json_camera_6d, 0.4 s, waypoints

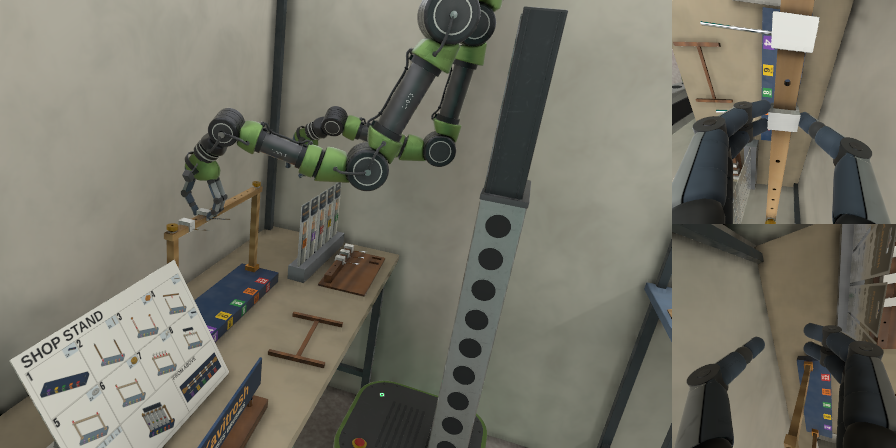R -139 -192 1765, -34 77 53, 84 51 -20, 43, tips 0 -30 145, 12 30 146, -12 29 147. L -338 -34 1304, -6 92 38, -95 -17 26, 28, tips 0 23 145, 12 -23 146, -12 -23 147. Base. Camera 794, 10 -93 -36
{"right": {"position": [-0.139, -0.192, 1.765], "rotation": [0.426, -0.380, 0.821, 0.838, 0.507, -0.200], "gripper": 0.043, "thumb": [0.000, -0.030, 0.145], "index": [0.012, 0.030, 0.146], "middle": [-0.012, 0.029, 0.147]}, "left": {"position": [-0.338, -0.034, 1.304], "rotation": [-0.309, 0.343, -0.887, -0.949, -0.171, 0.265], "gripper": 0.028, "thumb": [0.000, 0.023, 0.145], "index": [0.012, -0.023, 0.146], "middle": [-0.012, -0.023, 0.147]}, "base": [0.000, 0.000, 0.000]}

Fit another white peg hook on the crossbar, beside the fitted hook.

{"right": {"position": [-0.139, -0.192, 1.765], "rotation": [0.426, -0.380, 0.821, 0.838, 0.507, -0.201], "gripper": 0.043, "thumb": [0.000, -0.030, 0.145], "index": [0.012, 0.030, 0.146], "middle": [-0.012, 0.029, 0.147]}, "left": {"position": [-0.339, -0.032, 1.305], "rotation": [-0.309, 0.345, -0.886, -0.949, -0.173, 0.264], "gripper": 0.013, "thumb": [0.000, 0.015, 0.144], "index": [0.012, -0.017, 0.145], "middle": [-0.012, -0.016, 0.145]}, "base": [0.000, 0.000, 0.000]}
